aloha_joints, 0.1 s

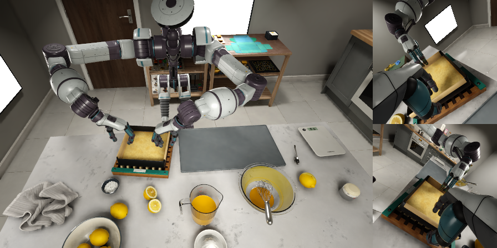R joints 138 68 -114 104 125 -56 -57, 672 -302 112, 5 1 -100, 17 98 2, 56, tips 21 20 153, 30 96 155, 6 97 155. L joints 111 28 -80 92 106 -67 -42, 712 -77 105, 4 0 -100, 18 98 0, 31, tips 21 -32 153, 30 -83 155, 6 -83 154. Torso joints 425. Base. Camera 1417 -45 913, -72 7 -70, 10 100 0
[1.939, 0.493, -1.390, 1.601, 1.845, -1.170, -0.731, 0.26, 0.021, -0.032, 0.153, 0.030, -0.083, 0.155, 0.006, -0.083, 0.154, 2.407, 1.182, -1.984, 1.821, 2.186, -0.981, -0.995, 0.47, 0.021, 0.020, 0.153, 0.030, 0.096, 0.155, 0.006, 0.097, 0.155, 0.425, 0.000, 0.000, 0.000]

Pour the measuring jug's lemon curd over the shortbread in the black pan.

[1.963, 0.495, -1.377, 1.600, 1.862, -1.192, -0.722, 0.26, 0.021, -0.032, 0.153, 0.030, -0.083, 0.155, 0.006, -0.083, 0.154, 2.458, 1.161, -1.969, 1.805, 2.204, -1.033, -0.968, 0.47, 0.021, 0.020, 0.153, 0.030, 0.096, 0.155, 0.006, 0.097, 0.155, 0.424, 0.000, 0.000, 0.000]
